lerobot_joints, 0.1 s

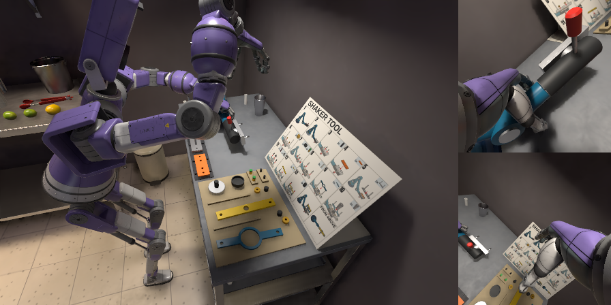R joints 127 22 -44 83 66 -113 34, 540 -93 503, 0 0 -100, 97 26 0, 96, tips 15 -12 123, 21 106 124, 4 106 125, -13 107 122. L joints 74 64 -58 106 54 -55 31, 541 276 91, 1 0 -100, -98 21 -1, 76, tips 15 -2 124, 24 -93 125, 7 -92 125, -10 -40 66. Torso joints 432. Base. Camera 303 -792 796, 19 73 -65, 97 -25 -1
{"right_j1.pos": 126.8, "right_j2.pos": 22.4, "right_j3.pos": -44.0, "right_j4.pos": 83.3, "right_j5.pos": 65.9, "right_j6.pos": -113.0, "right_j7.pos": 34.1, "right_grip.pos": 100, "right_thumb_x.pos": 15.0, "right_thumb_y.pos": -12.0, "right_thumb_z.pos": 123.1, "right_index_x.pos": 21.1, "right_index_y.pos": 105.7, "right_index_z.pos": 124.2, "right_middle_x.pos": 4.0, "right_middle_y.pos": 106.2, "right_middle_z.pos": 125.3, "right_ring_x.pos": -12.5, "right_ring_y.pos": 106.7, "right_ring_z.pos": 121.6, "left_j1.pos": 74.3, "left_j2.pos": 64.2, "left_j3.pos": -58.0, "left_j4.pos": 105.7, "left_j5.pos": 53.8, "left_j6.pos": -55.2, "left_j7.pos": 31.0, "left_grip.pos": 79, "left_thumb_x.pos": 15.3, "left_thumb_y.pos": -2.1, "left_thumb_z.pos": 124.4, "left_index_x.pos": 23.6, "left_index_y.pos": -93.4, "left_index_z.pos": 125.1, "left_middle_x.pos": 6.6, "left_middle_y.pos": -92.0, "left_middle_z.pos": 125.3, "left_ring_x.pos": -10.0, "left_ring_y.pos": -40.1, "left_ring_z.pos": 66.4, "t1.pos": 432.3, "forward.pos": 0.0, "left.pos": 0.0, "turn_left.pos": 0.0}

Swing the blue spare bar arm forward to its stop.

{"right_j1.pos": 126.8, "right_j2.pos": 22.4, "right_j3.pos": -43.9, "right_j4.pos": 83.5, "right_j5.pos": 66.0, "right_j6.pos": -113.1, "right_j7.pos": 34.3, "right_grip.pos": 100, "right_thumb_x.pos": 14.9, "right_thumb_y.pos": -11.9, "right_thumb_z.pos": 123.1, "right_index_x.pos": 21.1, "right_index_y.pos": 105.6, "right_index_z.pos": 124.3, "right_middle_x.pos": 3.9, "right_middle_y.pos": 106.2, "right_middle_z.pos": 125.3, "right_ring_x.pos": -12.6, "right_ring_y.pos": 106.7, "right_ring_z.pos": 121.6, "left_j1.pos": 74.5, "left_j2.pos": 64.3, "left_j3.pos": -58.0, "left_j4.pos": 105.7, "left_j5.pos": 54.4, "left_j6.pos": -55.4, "left_j7.pos": 30.4, "left_grip.pos": 63, "left_thumb_x.pos": 15.2, "left_thumb_y.pos": -2.1, "left_thumb_z.pos": 124.4, "left_index_x.pos": 24.0, "left_index_y.pos": -82.3, "left_index_z.pos": 125.9, "left_middle_x.pos": 6.6, "left_middle_y.pos": -91.4, "left_middle_z.pos": 125.3, "left_ring_x.pos": -10.0, "left_ring_y.pos": -40.1, "left_ring_z.pos": 66.5, "t1.pos": 432.3, "forward.pos": -0.1, "left.pos": -0.1, "turn_left.pos": 0.0}
